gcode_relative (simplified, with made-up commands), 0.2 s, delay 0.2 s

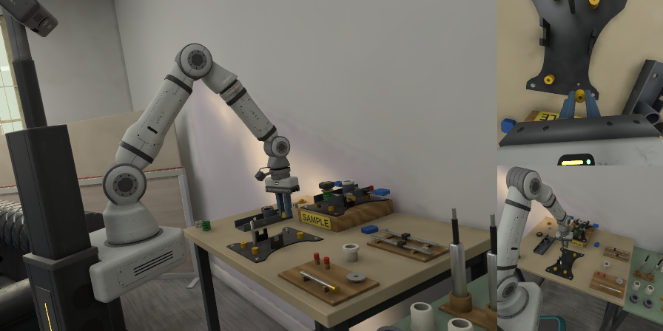R 482 -242 74, 0 0 -100, 14 99 0, 18. Base. Camera -552 -961 417, 77 63 -13, 61 -78 -14

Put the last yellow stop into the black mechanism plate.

G91 G1 X-0.5 Y-0.2 Z-8.5 A0.0 B0.0 C0.0 S0.5
